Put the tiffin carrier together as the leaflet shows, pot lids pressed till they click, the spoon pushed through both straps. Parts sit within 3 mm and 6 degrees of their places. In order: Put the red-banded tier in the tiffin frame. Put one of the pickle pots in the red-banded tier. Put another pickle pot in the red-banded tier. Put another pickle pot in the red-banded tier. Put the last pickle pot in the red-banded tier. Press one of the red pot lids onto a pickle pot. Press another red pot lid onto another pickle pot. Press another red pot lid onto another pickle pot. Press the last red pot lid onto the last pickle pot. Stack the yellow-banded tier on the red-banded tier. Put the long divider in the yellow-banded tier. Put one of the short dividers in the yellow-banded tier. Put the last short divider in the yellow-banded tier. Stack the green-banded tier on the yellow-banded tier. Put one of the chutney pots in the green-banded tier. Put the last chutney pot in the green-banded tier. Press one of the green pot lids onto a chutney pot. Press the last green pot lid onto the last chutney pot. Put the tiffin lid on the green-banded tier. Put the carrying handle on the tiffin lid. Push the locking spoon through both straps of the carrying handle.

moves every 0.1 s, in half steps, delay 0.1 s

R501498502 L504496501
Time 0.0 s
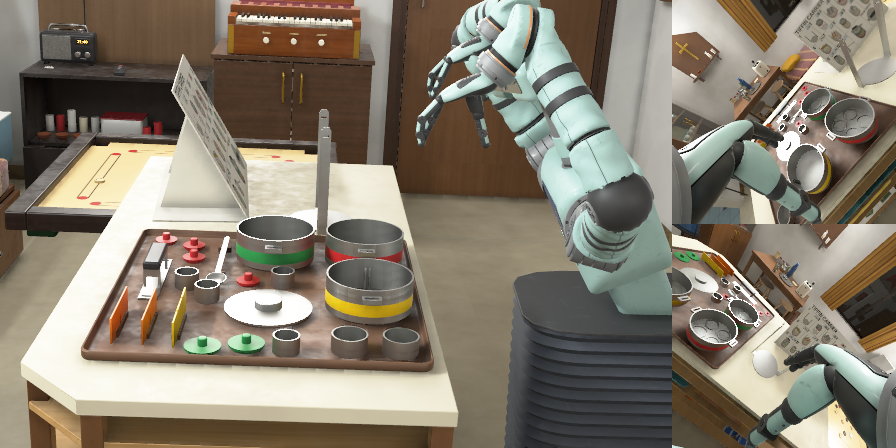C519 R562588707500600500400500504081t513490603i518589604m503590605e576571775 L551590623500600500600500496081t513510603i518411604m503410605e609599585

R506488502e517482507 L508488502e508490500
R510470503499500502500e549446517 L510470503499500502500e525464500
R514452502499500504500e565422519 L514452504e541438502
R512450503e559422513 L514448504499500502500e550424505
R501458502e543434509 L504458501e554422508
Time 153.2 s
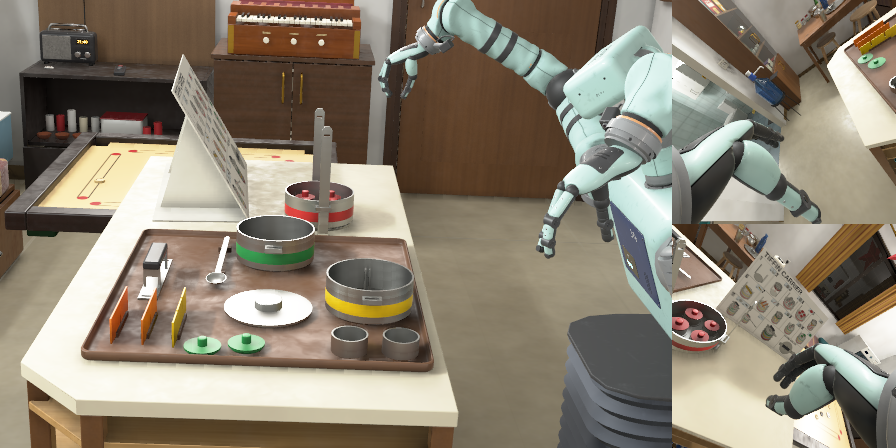C519 R536601761494600503402493519018t512524604i520554605m506555605e627592754 L576592516500600499585501552081t513510603i518411604m503410605e659581505

R496522395499490508500
R496522395499490508500
R497520396497490507500
R497520396497490507500
R496522395499488508500
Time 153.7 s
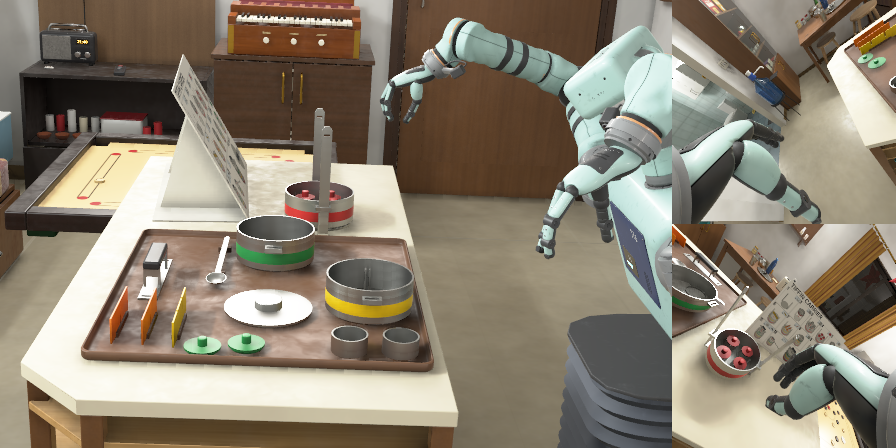C519 R536607732487599501401487510018t512524604i520554605m506555605e631590754 L576592516500600499585501552081t513510603i518411604m503410605e659581505

R496522395499488508500
R497522396499490508500
R497522396499490508500
R497520396497490507500
R496520397497490507500e423520496
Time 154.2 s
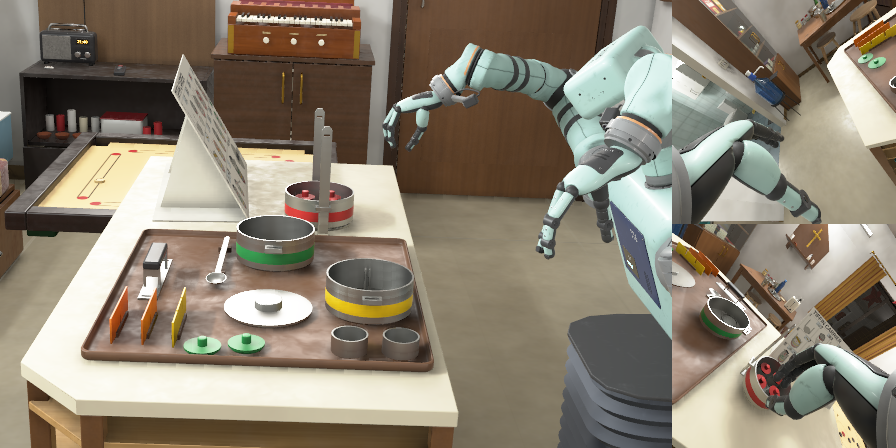C519 R536614704479598499402479501018t512524604i520554605m506555605e621593754 L576592516500600499585501552081t513510603i518411604m503410605e659581505

R497522399499490508500
R498520398499490508500
R497520396499490508500
R496522397500490507500
R497522399500490507500
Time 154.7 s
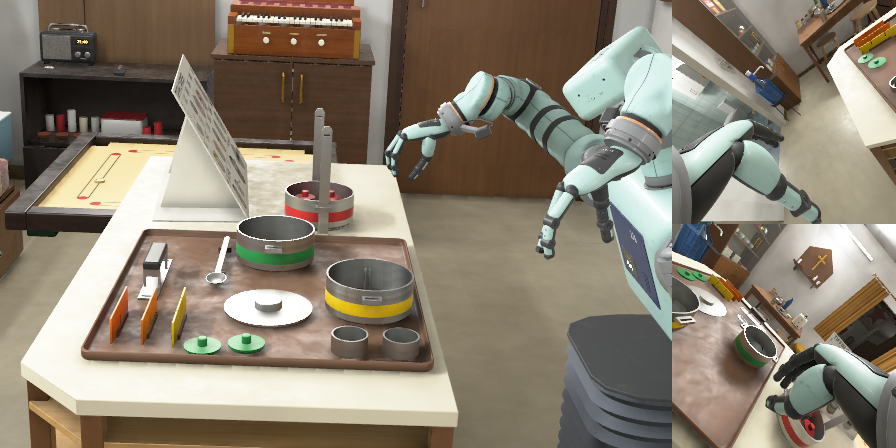C519 R536621675473596496404472493018t512524604i520554605m506555605e598598748 L576592516500600499585501552081t513510603i518411604m503410605e659581505

R498522398499490508500
R498522398499490508500
R498522398500490507500
R497522399500490507500
R497520399499490508500
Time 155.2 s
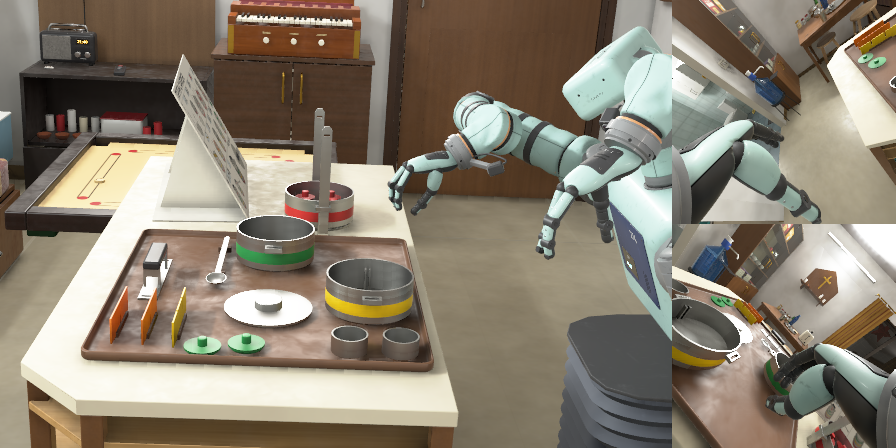C519 R536627647467594493407466484018t512524604i520554605m506555605e573602728 L576592516500600499585501552081t513510603i518411604m503410605e659581505

R498520401499490508500
R498520408499490508500
R499518422499492506500
R499512440499494506500
R500506463
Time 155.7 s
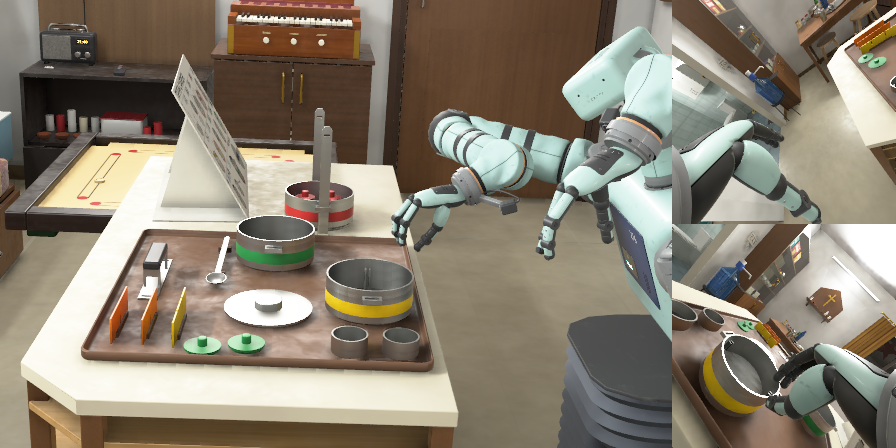C519 R537634620461592490411460477018t512524604i520554605m506555605e560607704 L576592516500600500585500552081t513510603i518411604m503410605e659581505

R501502484498498501500
R501498494498498501500
R502498496
R502498496
R502500496
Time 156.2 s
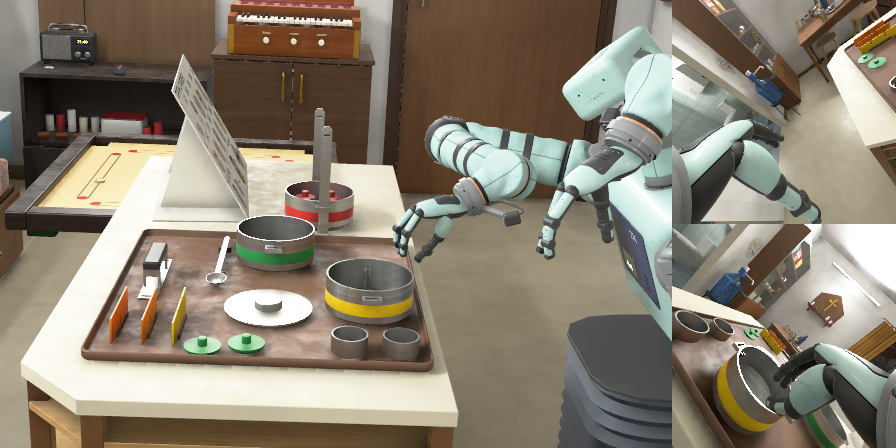C519 R537635614460591489413458475018t512524604i520554605m506555605e559608698 L576592516500600500585501552081t513510603i518411604m503410605e659581505

R502498496501498502500
R502498496
hold
hold
hold
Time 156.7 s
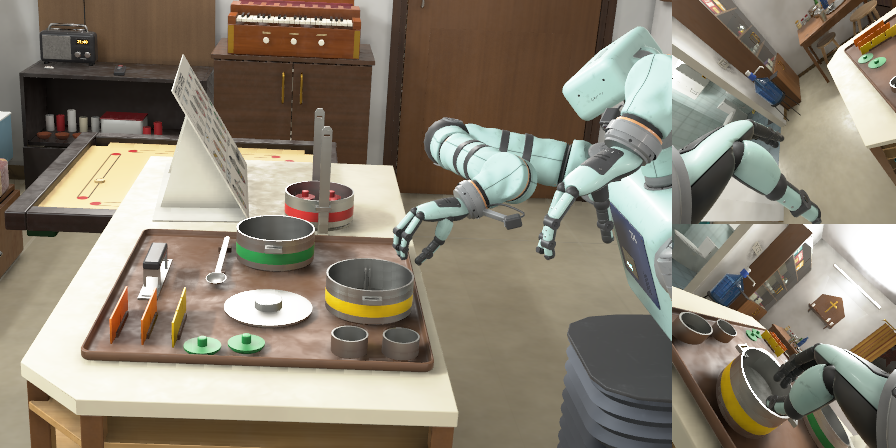C519 R537635613459591489413458474018t512524604i520554605m506555605e558609697 L576592516500600500585500552081t513510603i518411604m503410605e659581505

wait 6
R502496503
hold
R502498503
hold
hold
R505514504497500500500
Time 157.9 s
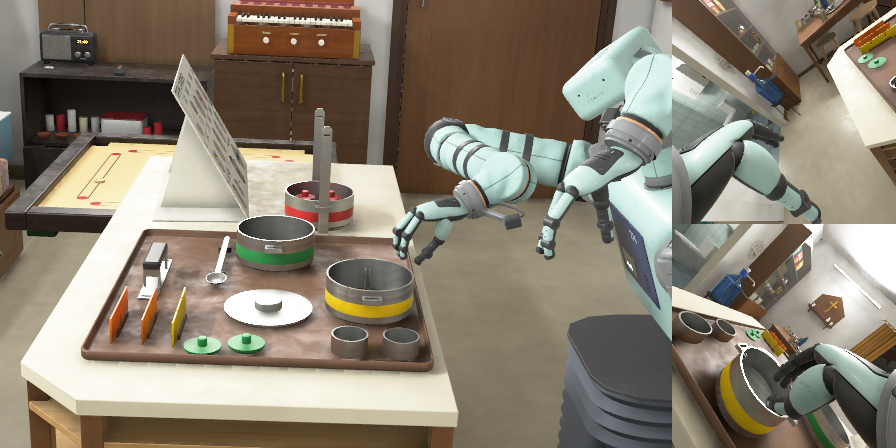C519 R537636613459591489413458474018t512524604i520554605m506555605e558609697 L576592516500600500585500552081t513510603i518411604m503410605e659581505

R506530505
R506536505
R504534502t501503500i500497500m500497500
R501526502t501505500i500495500m500495500
R501514502i500495500m500495500
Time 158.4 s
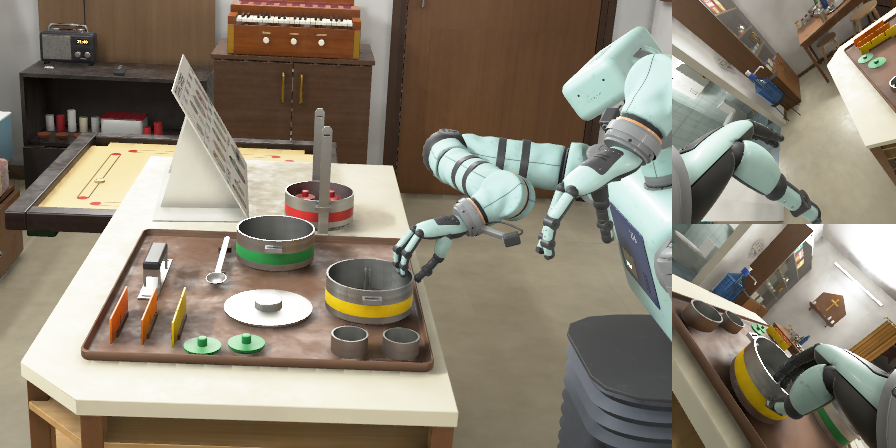C519 R537644614460591488413458474016t512525604i520553605m506554605e558614698 L576592516500600500585500552081t513510603i518411604m503410605e659581505

R504506502t500505500i500495500m500494500
Rt500505500i500494500m500494500
R503498500i500494500m500494500
Rt500505500i500494500m500494500
Rt500503499i500497499m500498499
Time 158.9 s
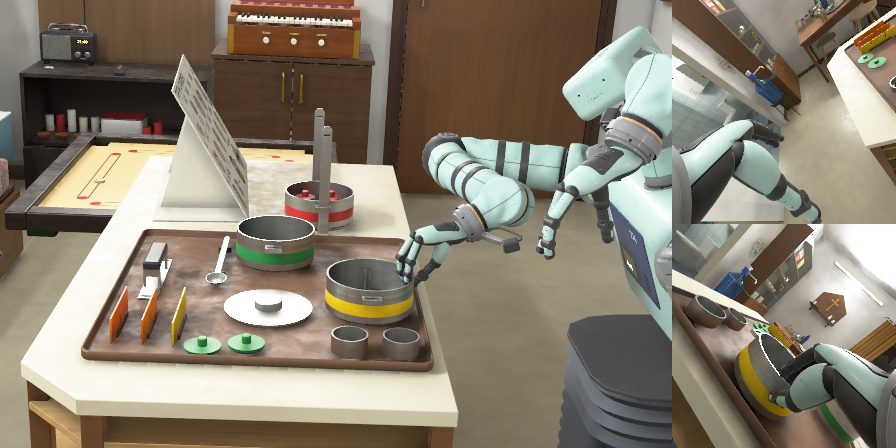C519 R537646614460591488413458474003t513531605i520546606m506546606e558616698 L576592516500600500585501552081t513510603i518411604m503410605e659581505

Rt501512496i498493497m499495497
Rt502520491i497488494m499493495
Rt504524490m499492495
Rt505524490i498493496m499488494
Ri498492496m498486493
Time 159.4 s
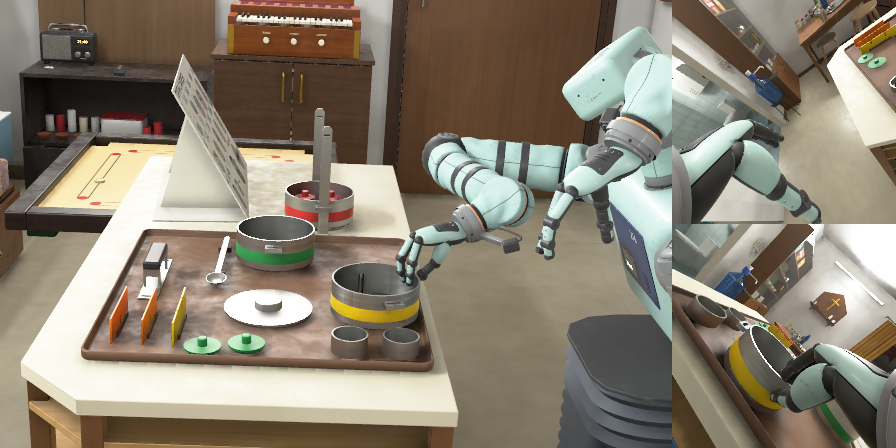C519 R537646613460591488413458474000t511533604i520542605m506546606e558616698 L576592516500600500585500552081t513510603i518411604m503410605e659581505

R502494503t505521491
R502484503
R503474500
R503474500
R504478502
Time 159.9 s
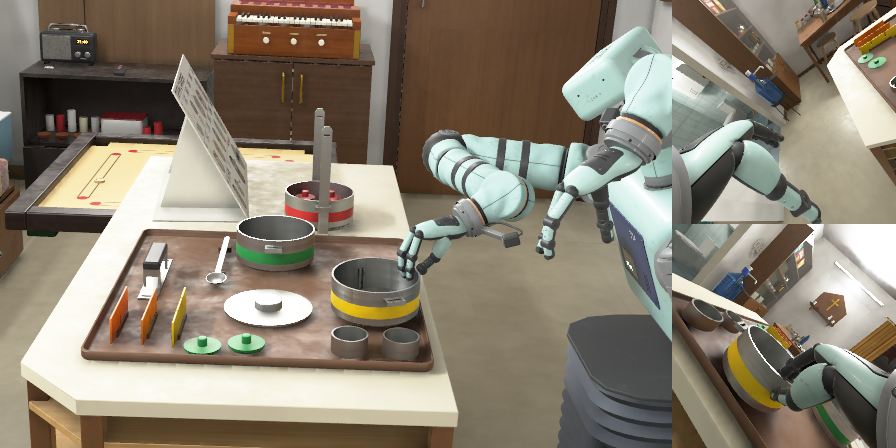C519 R537643614460591488413458474000t512534604i521543605m508546606e558615698 L576592516500600500585500552081t513510603i518411604m503410605e659581505

R504484502
Rt506521490m496485491
R501494502
hold
hold
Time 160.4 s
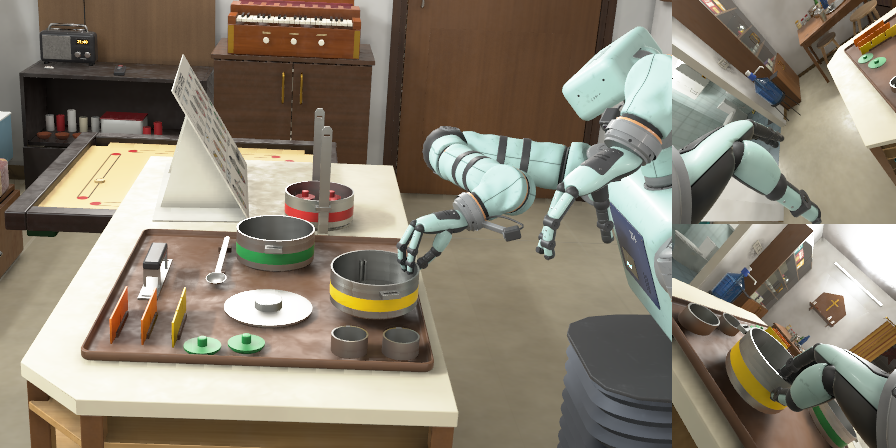C519 R537641614460591488413458474000t512533604i521543605m505546606e558613698 L576592516500600500585500552081t513510603i518411604m503410605e659581505

R504496502500500503500t507521490i496490496m499486492
hold
hold
R501472504
R499448513
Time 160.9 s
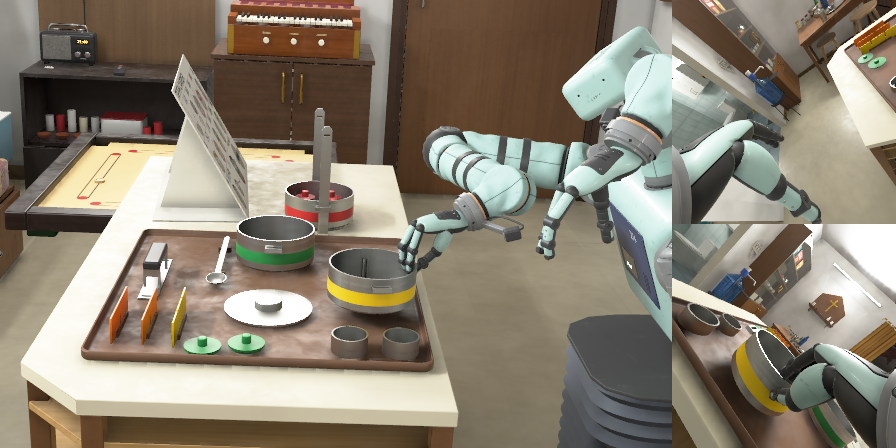C519 R537640614459591488413458474000t513533604i520544606m507545606e558613698 L576592516500600500585500552081t513510603i518411604m503410605e659581505

R496440540
R493440566498502501500
R490442583
R488442587500502500500
R487442585
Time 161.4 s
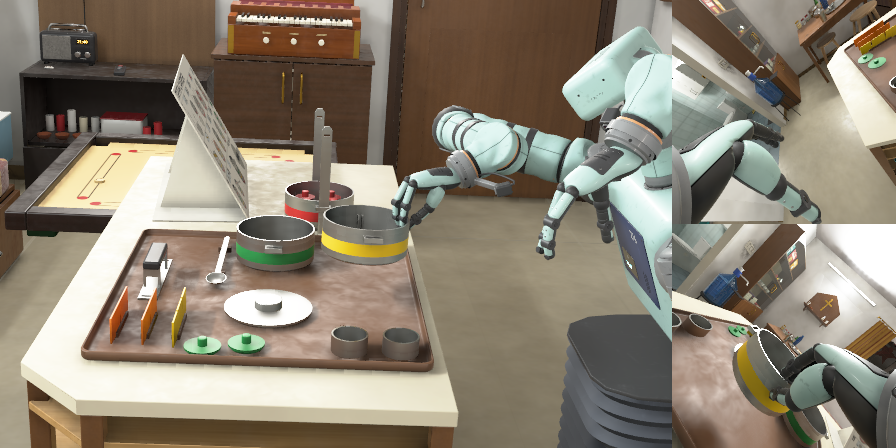C519 R534625629459590487413457475000t513533604i520544605m507544606e563606712 L576592516500600500585500552081t513510603i518411604m503410605e659581505

R487442585
R487442585501502502500
R490444586
R490444586500502500500
R487442585
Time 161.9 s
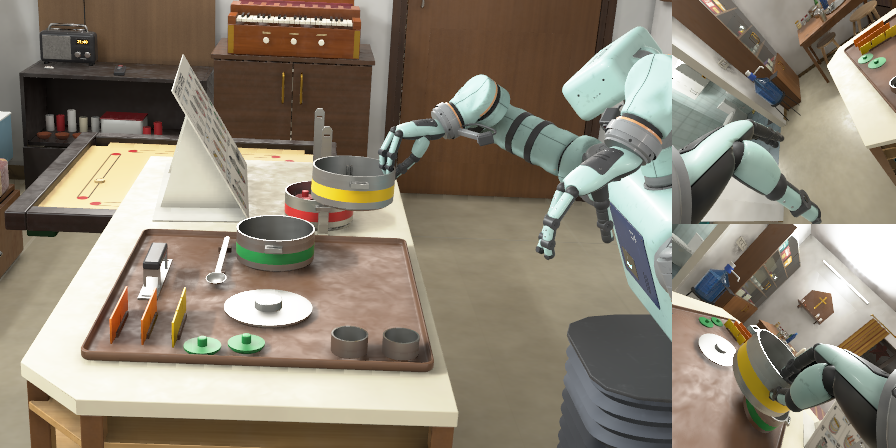C519 R528610652459591488413458476000t513533604i520544606m507544606e577601732 L576592516500600500585500552081t513510603i518411604m503410605e659581505

R487442585e558486540
R487442585500502503500
R489442584500504503500
R488444587
R488444587
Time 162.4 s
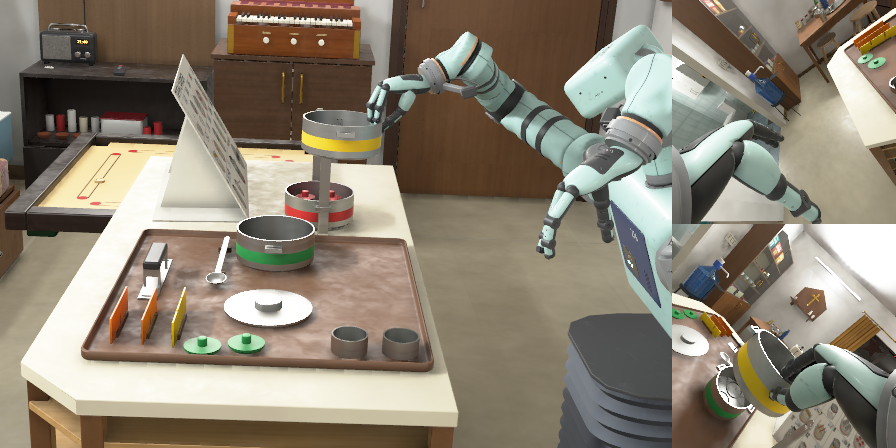C519 R523595675459591489412458477000t513533604i520544606m507544606e592598744 L576592516500600500585501552081t513510603i518411604m503410605e660581505

R488448587501502502500
R489456591
R491466595500502500500
R494476598
R492486599501504502500
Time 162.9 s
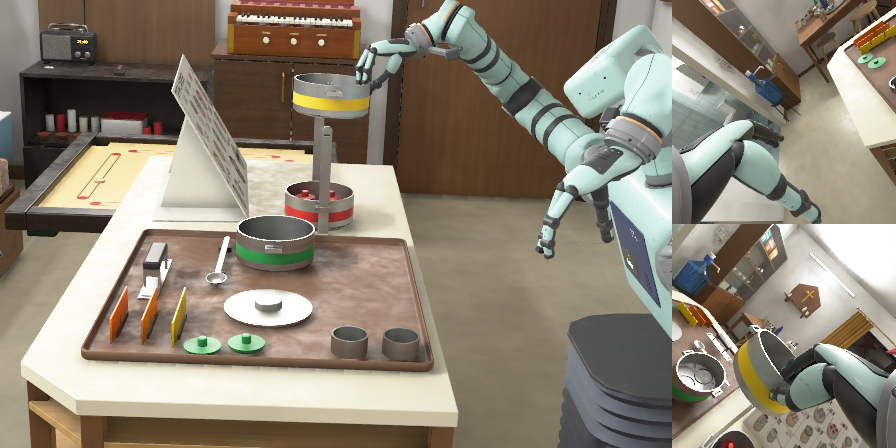C519 R517584700460591489412458478000t513533604i520544606m507544606e601596749 L576592516500600500585501552081t513510603i518411604m503410605e660581505

R494492598
R496498594
R498510573
R501522546
R502524520
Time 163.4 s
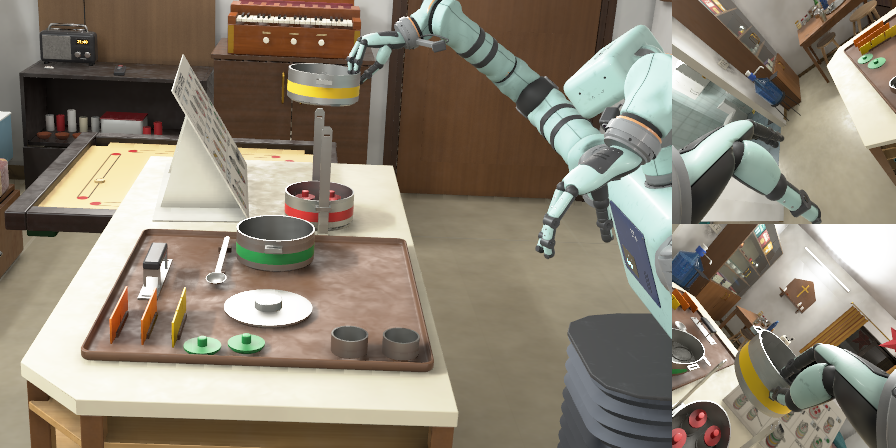C519 R514586723459591490412458479000t513533604i520544606m507544605e609596752 L576592516500600500585501552081t513510603i518411604m503410605e660581505

R502518506
R502508499
R503500498
hold
hold
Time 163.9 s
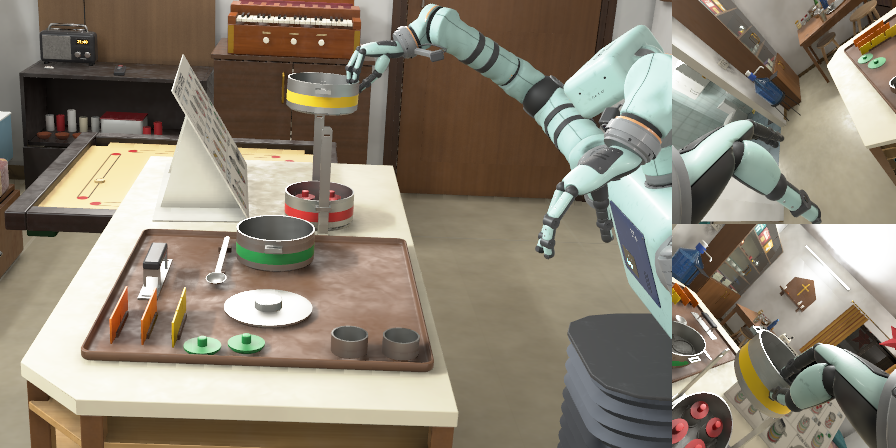C519 R513590725459591490412458479000t513533604i520544606m507544605e613596753 L576592516500600499585501552081t513510603i518411604m503410605e659581505

Rt505521491m497486492
hold
hold
hold
Rm498488493
